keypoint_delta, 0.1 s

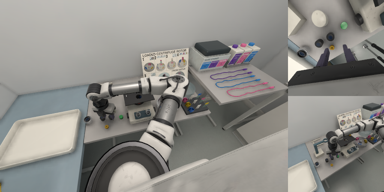R -218 561 299, 0 100 0, 99 0 -16, 44. Base. Head -17 50. Camera 1445, 0 77 64, 100 0 0

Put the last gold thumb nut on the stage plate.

R476532479497499491499500510 B500500500 E501500
